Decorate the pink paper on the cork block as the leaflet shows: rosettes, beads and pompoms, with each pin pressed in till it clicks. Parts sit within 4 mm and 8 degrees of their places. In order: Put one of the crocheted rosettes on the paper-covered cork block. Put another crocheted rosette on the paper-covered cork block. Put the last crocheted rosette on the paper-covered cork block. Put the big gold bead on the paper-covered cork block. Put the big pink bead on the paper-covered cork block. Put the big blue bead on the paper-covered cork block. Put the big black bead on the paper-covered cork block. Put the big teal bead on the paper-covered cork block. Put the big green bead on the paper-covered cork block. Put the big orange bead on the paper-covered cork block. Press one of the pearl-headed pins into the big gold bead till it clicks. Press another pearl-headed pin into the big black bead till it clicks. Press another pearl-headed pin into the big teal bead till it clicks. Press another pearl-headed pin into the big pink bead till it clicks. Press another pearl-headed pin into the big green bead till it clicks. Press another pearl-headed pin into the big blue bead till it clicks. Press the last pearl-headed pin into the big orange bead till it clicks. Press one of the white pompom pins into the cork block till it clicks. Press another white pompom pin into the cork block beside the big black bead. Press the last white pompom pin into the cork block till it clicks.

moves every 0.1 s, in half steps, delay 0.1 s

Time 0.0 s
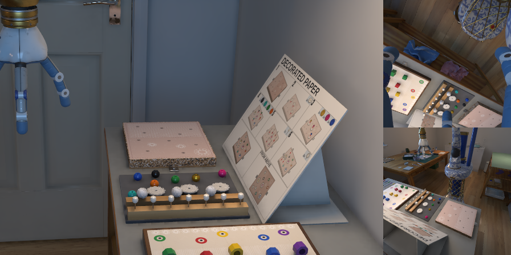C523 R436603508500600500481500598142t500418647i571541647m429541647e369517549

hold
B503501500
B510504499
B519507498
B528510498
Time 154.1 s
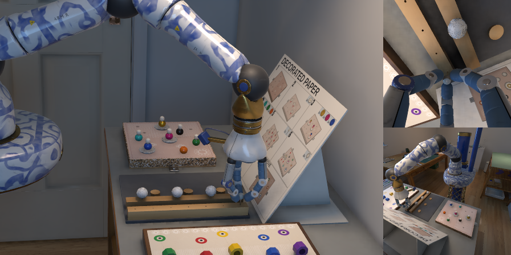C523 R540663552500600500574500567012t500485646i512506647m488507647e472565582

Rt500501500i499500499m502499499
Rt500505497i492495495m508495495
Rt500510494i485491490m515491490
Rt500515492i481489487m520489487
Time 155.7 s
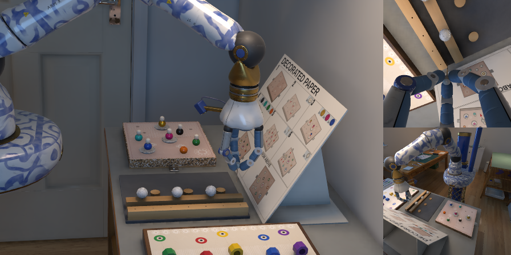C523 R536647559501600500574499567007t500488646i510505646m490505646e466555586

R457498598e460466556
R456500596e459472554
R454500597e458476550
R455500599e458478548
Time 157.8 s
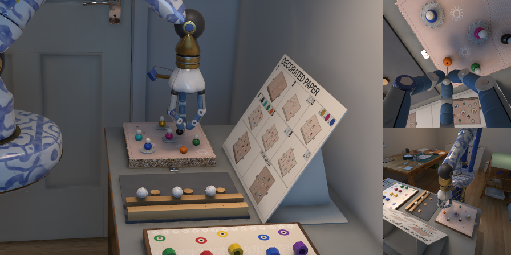C523 R509651620500600498574501567007t500488646i510505646m490505646e440544618

R500522500
R500520500
R499520498
R500522500
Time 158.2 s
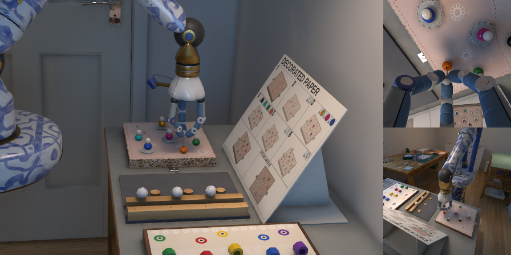C523 R509656620500600498574501567007t500488646i510505646m490505646e442546619

R498524501
R500528500
R500530500
R500532500
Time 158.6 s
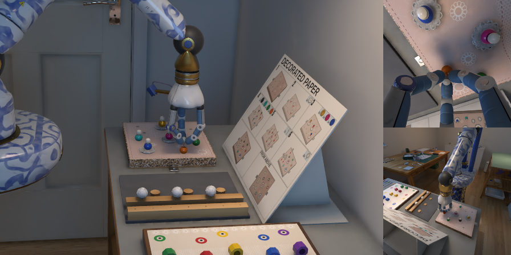C523 R509661620501600498574501567007t500488646i510505646m490505646e444548619

R500528500
R500518500
hold
hold
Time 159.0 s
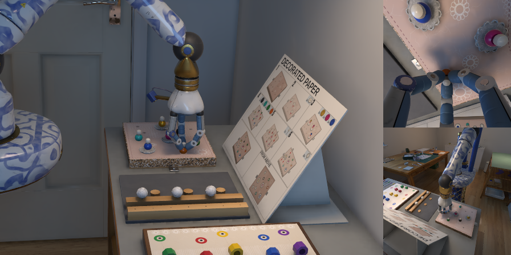C523 R509664620501600498574501567006t500488645i510505645m490505646e446550620

R497508499498500501500
R497500499t500510495i486493492m514492492e495502507
Rt500503499i495497498m505497498e497502506
R500502500t500499500i501500500m500499500
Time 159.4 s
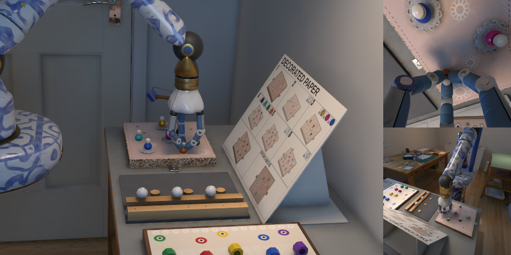C523 R509664620501600497574501567007t500488645i510505646m490505646e445550620

Rt500499500m499500500
Rt500498499i501501499m499500499
hold
R499498498i501501499m499501499
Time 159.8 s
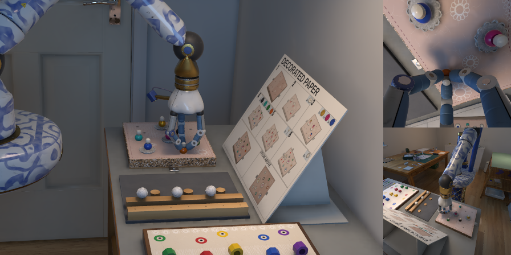C523 R509664620500600497574501567011t500485645i512506646m488506646e445550621

R499486498t500493501i508505501m492505500
R499472498t500492501i509505501m489507500
R498462496t500493501m492505500
R497458490t500496501m496503501
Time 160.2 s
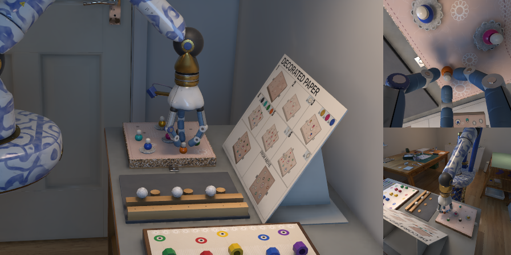C523 R508661620501600498574501567026t500479646i518510646m481511646e444548620

R487466464
R477478435
R469488412503500501500i500501500e490466460
R465494401
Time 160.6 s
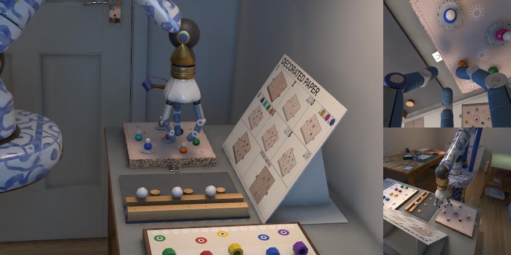C523 R505654610501600498574501567032t500476647i521511646m479512647e441542615

R463498397
R462500396
R462500396500498500500
R464500395
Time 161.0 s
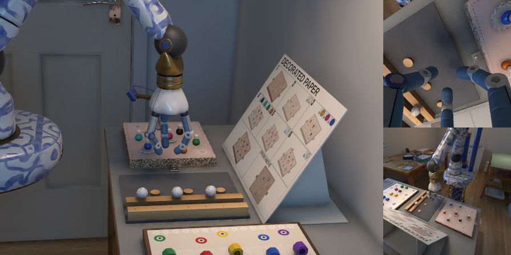C523 R498654588501600499574500567032t500476647i520512646m479512647e440536605

R465502396501500502500e507486453
R464504399
R467508404
R470512414
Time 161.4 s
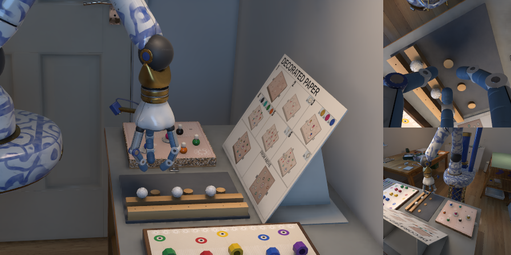C523 R490655566500600500574500567032t500476647i520512646m479512647e441532593

R480516441
R487518468
R495512487
hold
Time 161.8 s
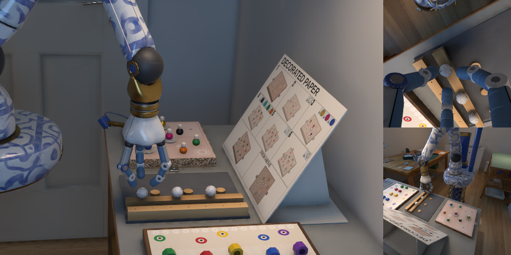C523 R486658555500600500574500567032t500476647i520512646m479512647e444532586

hold
hold
R500506500
R500514500
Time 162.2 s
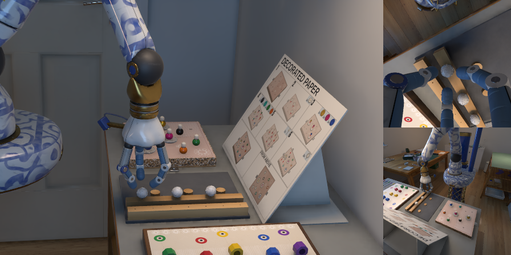C523 R486658555500600500574500567032t500476647i520512646m479512647e444532586

R500522500
R500526500
R500522500
R501514502
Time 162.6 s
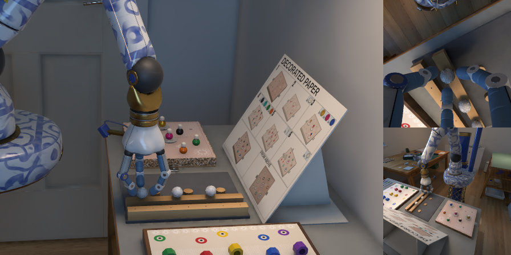C523 R486663555500600500574500567032t500476647i520512646m479512647e447535585

R500508500
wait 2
R500500500
Rt500505500i497498500m505497500
hold
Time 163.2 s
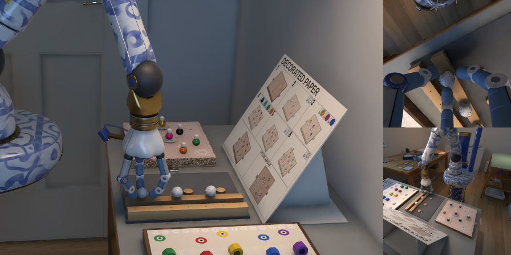C523 R486665555500600500574500567032t500476647i520512646m479512647e449536585

Rt500505500i496498501m505497500
Rt500503500i496498501m504498500
Rt500503499i498498499m503498498
Rt500507497i492495496m509495496
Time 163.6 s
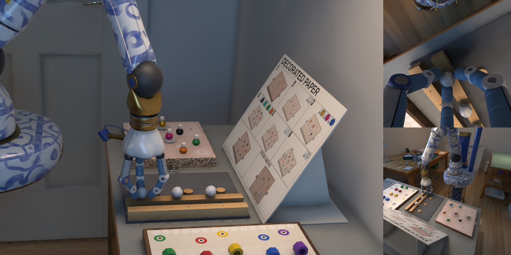C523 R486665555500600500574500567022t500481647i517510647m484510647e449536584

Rt500508497i492495495m510494495
Rt500507497i493496496m508495496
R500492500
R500480500
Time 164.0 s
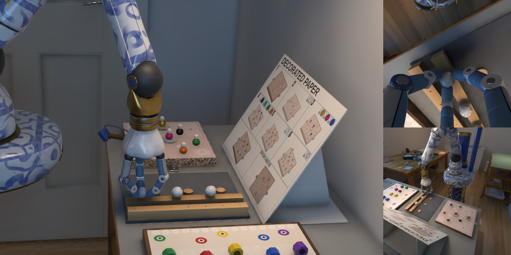C523 R486665555500600500574500567019t500483646i516509646m485509646e449536584

R498462501
R498444501e461476512
R499438512e455474517
R498446530t500507497i492496497m509495496e454474520
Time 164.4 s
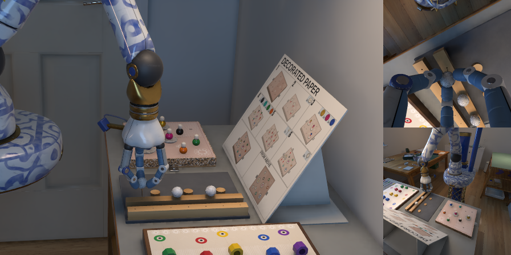C523 R486657555500600500574500567019t500483646i516509646m485509646e443532586

R496464556t500508496i491495496m510494495e459480524
R493484583e462486532
R490496600i492495496e468492538
R490500605t500507497e471496538
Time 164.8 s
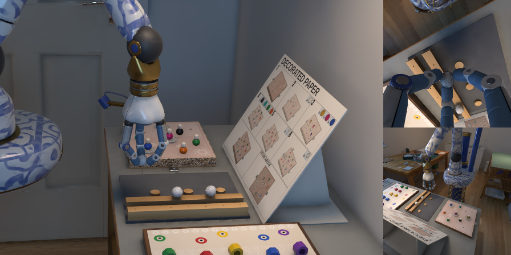C523 R485649566500600499574500567018t500483646i515509646m485509646e434527591

R491500607e472498537
R490500608e474500537
R489500606e475502538
R490500605e478506539
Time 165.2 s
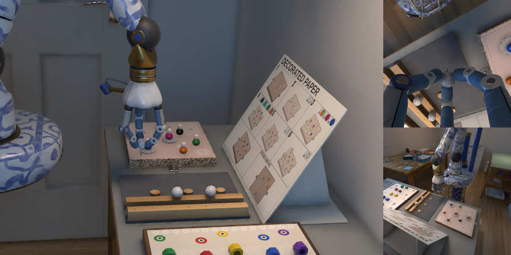C523 R483649589500600499574500567018t500483646i515509646m485509646e428527600

R491500607e480508538
R491500607e481510540
R491498607e482512542
R490498605e483514541
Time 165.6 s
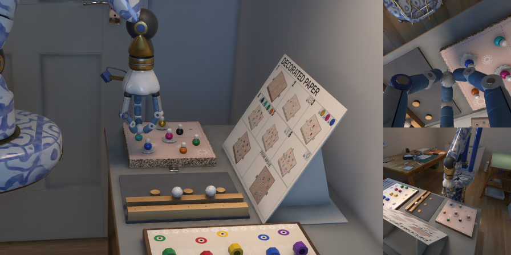C523 R481649612500600499574500567018t500483646i515509646m485509646e423529608

R492500604e483518541
R490500605e487522543
R491500607e487522543
R491498607e487526543
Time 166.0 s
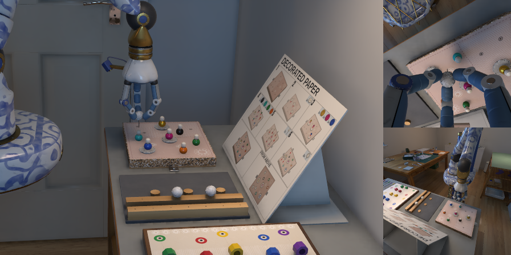C523 R479649634500600499574500567018t500483646i515509646m485509646e419533618

R493502601e489528542
R493506592e494530540
R495514571e499526532
R498520539e502520521
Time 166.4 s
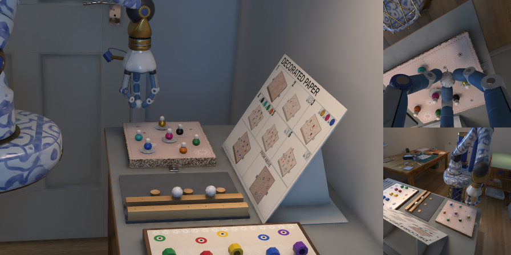C523 R477650656500600499574500567018t500483646i515509646m485509646e417539627

R499518514e504512512
R499510503
hold
hold
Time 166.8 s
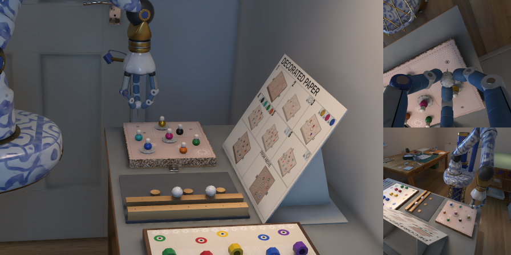C523 R476653661500600500574500567018t500483646i515509646m485509646e418542631

hold
R500510500
R500520500
R500524500t500508497m511495495
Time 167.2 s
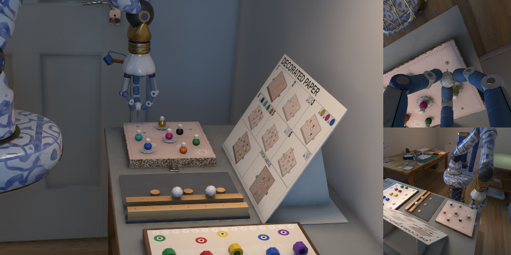C523 R476655661500600500574500567018t500483646i515509646m485509646e418542631

R500522500t500510496i490493495m513494494
R499522498t500516492i483489490m520489488
R499520498t500518490i479487487m523487485
R500520500
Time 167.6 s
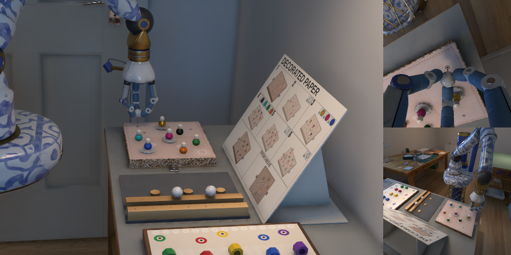C523 R476660661500600500574500567017t500484646i515509646m486509646e420545633

R500522500
R500526500
R500528500
R500528500
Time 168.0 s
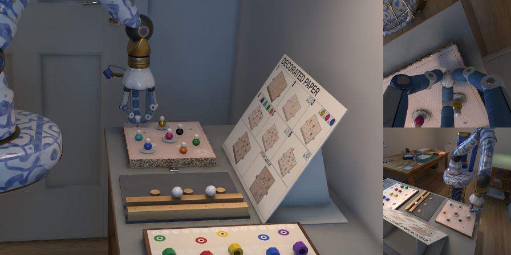C523 R476664661500600500574500567017t500485646i515509646m486509646e421547634

R500526500
R500518500
Ri479488486
hold
hold
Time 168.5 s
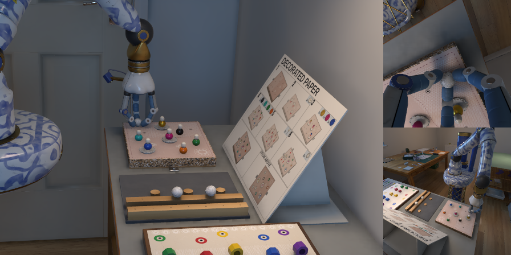C523 R476666661500600500574500567017t500484645i515509645m486509646e422548635

R498506501
R498500501t500513494i484490491m517490490
R500500500t500504498i494496497m506496497
R500500500t500499500i501500500m500501500
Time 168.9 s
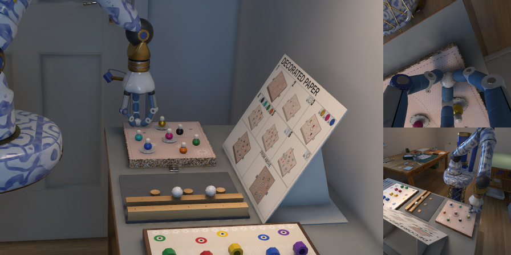C523 R476666661500600500574500567017t500484645i515509645m486509646e422548635

Rt500499500i501501500m499501500
Rt500498500i501501500m499501500
hold
R498498501t500498500i501501500m499501500
R500486500t500498500i502501500m498501500
R500472500
